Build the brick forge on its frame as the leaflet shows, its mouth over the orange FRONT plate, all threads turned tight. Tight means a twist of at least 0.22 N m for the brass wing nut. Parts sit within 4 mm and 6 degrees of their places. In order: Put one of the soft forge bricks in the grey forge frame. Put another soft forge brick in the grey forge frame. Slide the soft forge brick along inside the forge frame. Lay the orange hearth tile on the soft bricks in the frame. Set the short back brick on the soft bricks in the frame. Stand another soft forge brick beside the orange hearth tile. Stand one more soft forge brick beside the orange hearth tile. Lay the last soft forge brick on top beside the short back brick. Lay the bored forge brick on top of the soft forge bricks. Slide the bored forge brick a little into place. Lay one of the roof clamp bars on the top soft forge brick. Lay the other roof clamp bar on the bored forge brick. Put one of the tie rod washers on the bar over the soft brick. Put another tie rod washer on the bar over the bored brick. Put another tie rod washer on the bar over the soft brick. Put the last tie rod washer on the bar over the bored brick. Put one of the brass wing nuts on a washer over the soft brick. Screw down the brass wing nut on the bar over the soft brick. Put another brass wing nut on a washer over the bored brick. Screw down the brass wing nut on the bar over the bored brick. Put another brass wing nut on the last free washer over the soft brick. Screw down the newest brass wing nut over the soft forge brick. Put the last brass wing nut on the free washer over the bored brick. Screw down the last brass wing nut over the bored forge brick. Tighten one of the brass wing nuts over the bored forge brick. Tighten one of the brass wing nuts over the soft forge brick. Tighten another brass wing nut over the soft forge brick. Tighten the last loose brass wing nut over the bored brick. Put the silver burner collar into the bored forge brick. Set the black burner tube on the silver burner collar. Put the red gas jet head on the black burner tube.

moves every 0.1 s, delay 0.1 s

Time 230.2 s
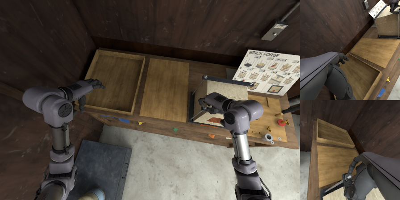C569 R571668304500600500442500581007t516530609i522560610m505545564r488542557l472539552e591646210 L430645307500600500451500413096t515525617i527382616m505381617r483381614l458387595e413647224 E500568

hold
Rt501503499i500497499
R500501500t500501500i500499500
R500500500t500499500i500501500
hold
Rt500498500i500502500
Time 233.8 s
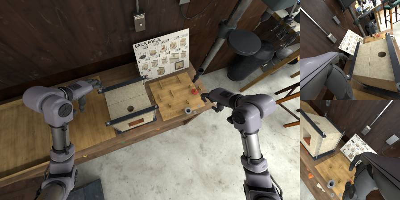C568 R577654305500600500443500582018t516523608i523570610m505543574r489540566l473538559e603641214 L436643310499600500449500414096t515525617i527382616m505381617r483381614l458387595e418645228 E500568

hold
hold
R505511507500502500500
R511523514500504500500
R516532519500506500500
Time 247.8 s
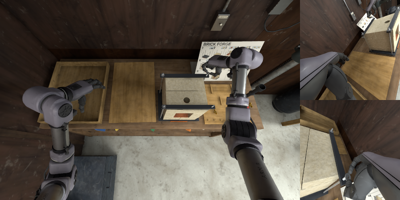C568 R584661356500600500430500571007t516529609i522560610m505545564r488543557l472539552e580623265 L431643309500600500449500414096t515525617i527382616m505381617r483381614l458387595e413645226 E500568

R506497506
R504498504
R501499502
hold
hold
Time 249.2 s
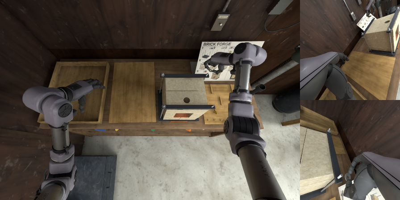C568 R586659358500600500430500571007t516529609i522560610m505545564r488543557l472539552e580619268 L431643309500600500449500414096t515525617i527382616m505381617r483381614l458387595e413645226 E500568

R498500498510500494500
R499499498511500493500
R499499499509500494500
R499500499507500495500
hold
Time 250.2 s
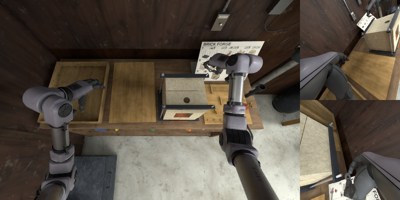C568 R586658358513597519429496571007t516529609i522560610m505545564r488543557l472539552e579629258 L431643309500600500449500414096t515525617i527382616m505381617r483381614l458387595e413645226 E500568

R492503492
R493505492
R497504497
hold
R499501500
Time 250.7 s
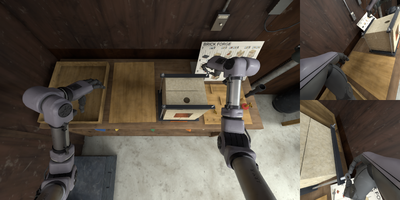C568 R584660356513597519429496571007t516529609i522560610m505545564r488543557l472539552e578632256 L431643309500600500449500414096t515525617i527382616m505381617r483381614l458387595e413645226 E500568

hold
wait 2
R500501500
R500502500t501506497i499496498
R500502500
R500502500
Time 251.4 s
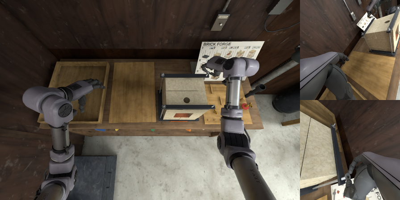C568 R584661356513597519429496571007t516530609i522560610m505545564r488543557l472539552e577632255 L431643309500600500449500414096t515525617i527382616m505381617r483381614l458387595e413645226 E500568

R500502500
R500502500
R500502500
R500502500
R500503500
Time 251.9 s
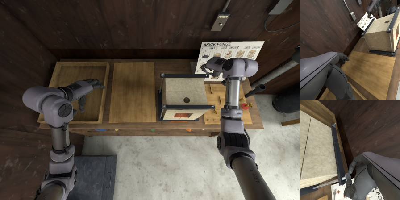C568 R584662356513597519429496571007t516530608i522560610m505545564r488543557l472539552e577632255 L431643309500600500449500414096t515525617i527382616m505381617r483381614l458387595e413645226 E500568

R500503500
R500504500
R500505500
R500505500
R500505500
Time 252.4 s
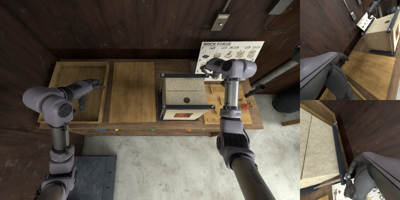C568 R584664356513597519429496571007t516530608i522560610m505545564r488543557l472539552e577633255 L431643309500600500449500414096t515525617i527382616m505381617r483381614l458387595e413645226 E500568

R500505500
hold
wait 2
Rt501503499i500497499
Rt500501500i500499500
Rt500499500i500501500
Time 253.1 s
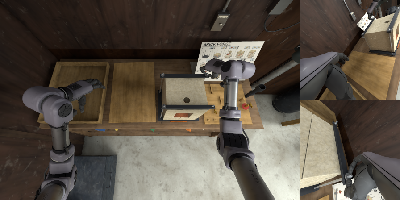C568 R584666356513597519429496571007t516530608i522560610m505545564r488543557l472539552e577633255 L431643309500600500449500414096t515525617i527382616m505381617r483381614l458387595e413645226 E500568

hold
R500499500t500498500i500502500
R500496500500501500500t500496500i501505500m500499504r500499503l500499503
R501484499t500493501i501508500m500500506r500498506l500499504
R503471497500502500500t500494500m500500506r500498507l500499505
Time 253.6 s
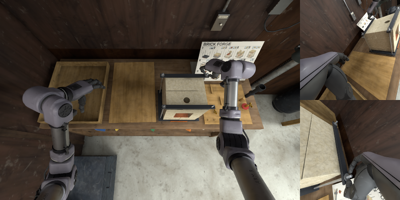C568 R584665356513597519430496571010t516528608i522562610m505544565r488542557l473539553e577633255 L431643309500600500449500414096t515525617i527382616m505381617r483381614l458387595e413645226 E500568

R509464493500507501500t500497500m500500506l500499504
R514465488500512503500r500499503l500499503
R519483483500515503500
R521501480500517503500m500500501l500500501
R520514480501517504500r500500501
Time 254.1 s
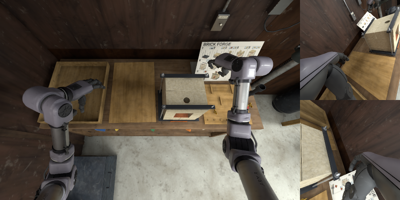C568 R590650350514598517443494582018t516523608i523569610m505544573r489540565l473537559e583633251 L431643309500600500449500414096t515525617i527382616m505381617r483381614l458387595e413645226 E500568

R522519480501518504500
R523521480500518504500
R522521480500518504500
R521520481501518503500
R522521480501518503500
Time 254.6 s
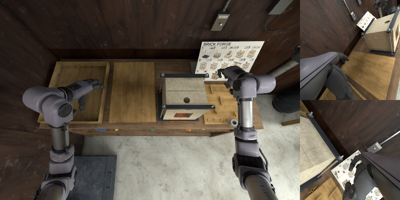C568 R600658340512598514470490595018t516523608i523569610m505544574r489540566l473538559e591638234 L431643309500600500449500414096t515525617i527382616m505381617r483381614l458387595e413645226 E500568

R522520480500518503500
R522520480500518503500
R522521480501518503500
R522521480501518503500
R522520480500517503500
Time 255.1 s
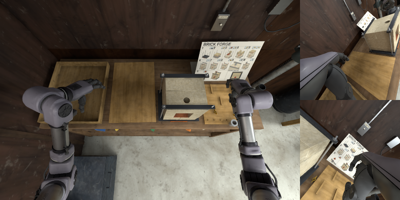C568 R613671328510599511509488599018t516523608i523569610m505544574r489540566l473538559e596640219 L431643309500600500449500414096t515525617i527382616m505381617r483381614l458387595e413645226 E500568

R522520480500517504500
R522520480501518504500
R521520481501518503500
R521521480500518503500
R521520480500518503500
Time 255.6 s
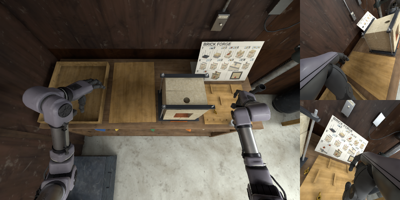C568 R625682317506599510542489590018t516523608i523569610m505544574r489540566l473538559e600639209 L431643309500600500449500414096t515525617i527382616m505381617r483381614l458387595e413645226 E500568

R522520480500518503500
R522520481500518503500
R522520480501518503500
R522520480501518503500
R522520480500517503500
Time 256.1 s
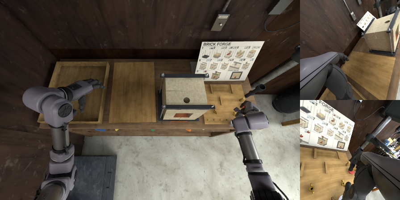C568 R637693306502600509571492570018t516523608i523569610m505544574r489540566l473538559e601638204 L431643309500600500449500414096t515525617i527382616m505381617r483381614l458387595e413645226 E500568

R522521480500518503500
R522520480500518503500
R521520480500518504500
R521519480500518503500
R521521480500518503500
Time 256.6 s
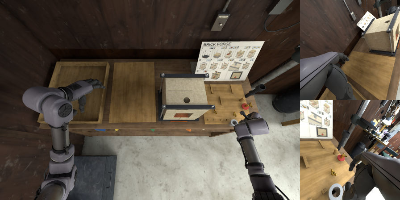C568 R649704294498600509591498542018t516523608i523569610m505544574r489540566l473538559e602638203 L431643309500600500449500414096t515525617i527382616m505381617r483381614l458387595e413645226 E500568

R520528481500516503500
R517533485501513502500
R509533492501508501500
R503530497
R500520500
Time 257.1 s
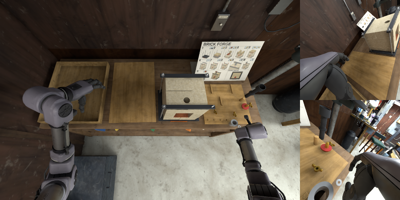C568 R658720286496599511599502517018t516523608i523569610m505544574r489540566l473538559e599640210 L431643309500600500449500414096t515525617i527382616m505381617r483381614l458387595e413645226 E500568

R499509500
R500503500
hold
hold
hold
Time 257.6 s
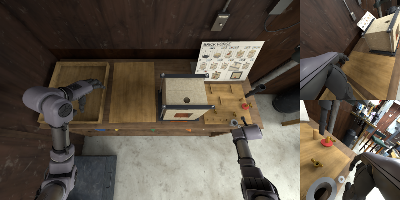C568 R658725285496599511599502517018t516523608i523569610m505544574r489540566l473538559e596641214 L431643309500600500449500414096t515525617i527382616m505381617r483381614l458387595e413645226 E500568

R500508505
R499515508
R498517507
R500515502
R500511500
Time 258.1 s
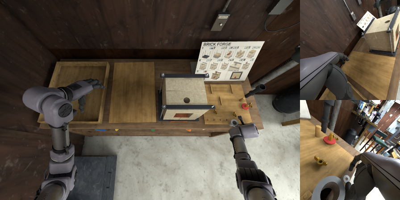C568 R658731288496599511599502517018t516523608i523569610m505544574r489540566l473538559e593641222 L431643309500600500449500414096t515525617i527382616m505381617r483381614l458387595e413645226 E500568

R499507500
hold
Ri500501500
Ri500501500
hold
Ri500501500
R500501501
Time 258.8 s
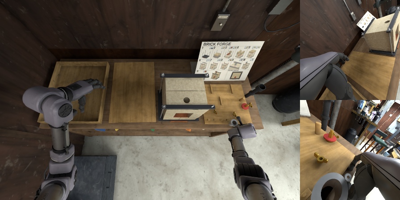C568 R658734288496599511599502516018t516523608i523569609m505544574r489540566l473538559e592641226 L431643309500600500449500414096t515525617i527382616m505381617r483381614l458387595e413645226 E500568

hold
R499501501
Rt500502500i500499501
Rt500505500i500496500
hold
R499502501i500495500
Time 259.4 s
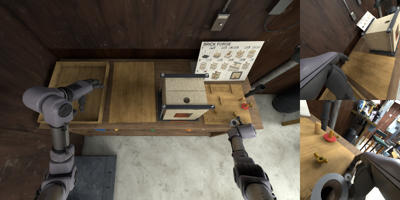C568 R658734288497599511599501516015t516526608i523567609m505544574r489540566l473538559e591641226 L431643309500600500449500414096t515525617i527382616m505381617r483381614l458387595e413645226 E500568

Ri500496500
Ri500496500
Rt500502500i500496500
Rt500503501i500496501
Rt500503501i500496501
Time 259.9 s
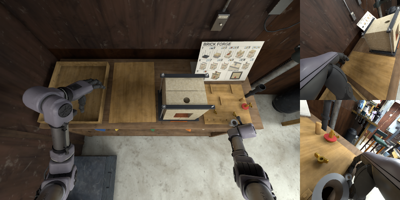C568 R658734288496599511599502517009t515528608i522561609m505544574r489540566l473538559e591641227 L431643309500600500449500414096t515525617i527382616m505381617r483381614l458387595e413645226 E500568

Rt500504501i500498501
Rt500501499i500499499
Rt501504498i500497498m500500497r500500497l500500498
hold
Rt501505499i500495499m500500497r500500497l500500497
Ri500495498m500500497r500500497
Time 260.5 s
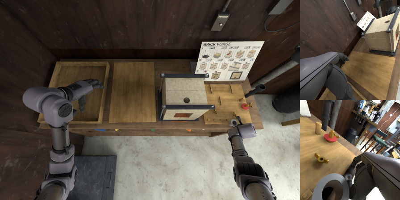C568 R658734288496599511599502517008t515529608i522560609m505544572r489540564l473538558e591641227 L431643309500600500449500414096t515525617i527382616m505381617r483381614l458387595e413645226 E500568

hold
Rm500500497r500500497l500500498
R499501499
R499497499m500500497r500501498l500500498
R500492499
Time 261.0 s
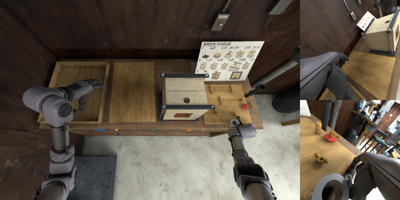C568 R658734288496599511599502517008t515529609i522560610m505544567r489540560l473538554e591641227 L431643309500600500449500414096t515525617i527382616m505381617r483381614l458387595e413645226 E500568

R500479500
R498467501499498500500m500501498r500501499l500501499
R491459502499492500500
R484456505500487500500
R478464505500484501500
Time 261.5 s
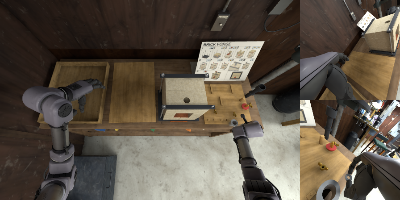C568 R655718289496599510597501524008t515529609i522560610m505545564r488542558l473538553e597640212 L431643309500600500449500414096t515525617i527382616m505381617r483381614l458387595e413645226 E500568

R476473507500481501500r500501499l500501499
R475477507500480501500
R476478507500481500500
R476478507500481500500
R476479507500481501500
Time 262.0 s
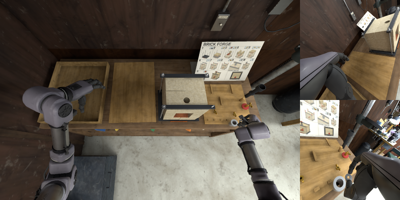C568 R642703293493599508583501556008t515529609i522560610m505545564r488543557l472539552e603636198 L431643309500600500449500414096t515525617i527382616m505381617r483381614l458387595e413645226 E500568

R476479507500481501500
R475478507500480501500
R475478507500480500500
R476478507500481500500
R476479508500481501500
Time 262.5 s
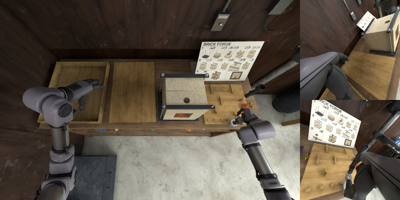C568 R628691296491599505558501581008t515529609i522560610m505545564r488543557l472539552e609631193 L431643309500600500449500414096t515525617i527382616m505381617r483381614l458387595e413645226 E500568

R476478508500481501500
R476478507500481501500
R475478507499481500500
R476479507499481500500
R476479507500481501500
